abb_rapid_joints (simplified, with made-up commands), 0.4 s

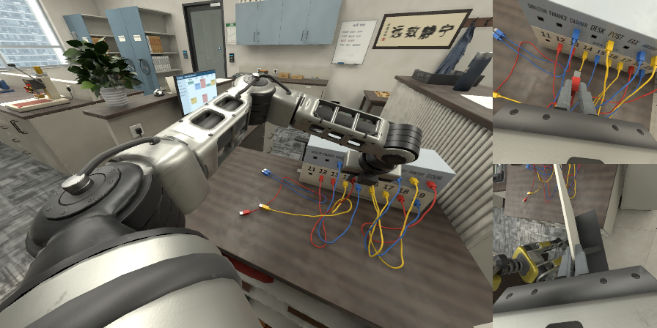R joints 131 65 -121 81 -42 88 -35, 452 -324 328, 4 58 -82, 77 -54 -34, 4. L joints 102 32 -108 92 65 -81 98, 574 200 185, 47 31 -83, 55 -83 0, 14. Torso joints 462. Base. Head 55 35. Camera 90 72 503, 47 67 -57, 82 -57 0
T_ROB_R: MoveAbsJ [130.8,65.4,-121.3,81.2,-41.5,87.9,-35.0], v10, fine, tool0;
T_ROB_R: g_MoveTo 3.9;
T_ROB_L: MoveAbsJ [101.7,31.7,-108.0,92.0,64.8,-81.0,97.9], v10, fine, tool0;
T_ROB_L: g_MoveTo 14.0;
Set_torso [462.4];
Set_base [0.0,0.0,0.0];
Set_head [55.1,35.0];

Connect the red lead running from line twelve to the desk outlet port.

T_ROB_R: MoveAbsJ [130.7,65.4,-121.3,80.9,-41.2,88.3,-34.9], v10, fine, tool0;
T_ROB_R: g_MoveTo 0.0;
T_ROB_L: MoveAbsJ [95.7,26.8,-106.5,71.5,64.5,-71.0,82.8], v300, fine, tool0;
T_ROB_L: g_MoveTo 0.0;
